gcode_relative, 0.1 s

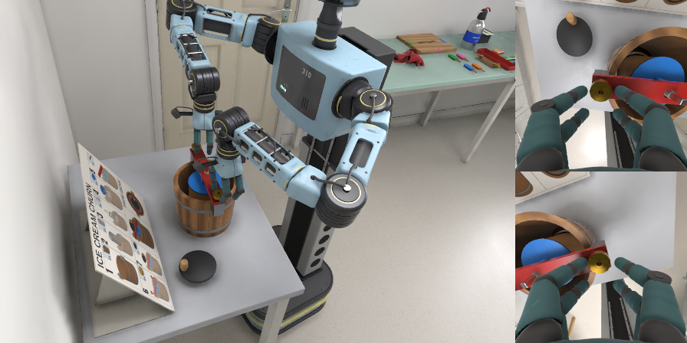R 363 -98 209, 0 0 -100, -42 -91 0, 36, tips 19 -26 131, 19 26 131, -19 26 131, -19 -26 131. L 398 106 210, 0 0 -100, -8 -100 0, 36, tips 19 26 131, 19 -26 131, -19 -26 131, -19 25 131. Base. Camera 797 737 952, -47 -59 -66, -84 53 12

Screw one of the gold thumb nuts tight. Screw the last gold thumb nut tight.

T1 G91 G1 X0.0 Y0.0 Z0.0 A0.0 B0.0 C0.0 S35.2
T2 G91 G1 X0.0 Y0.0 Z0.0 A0.0 B0.0 C0.0 S35.9
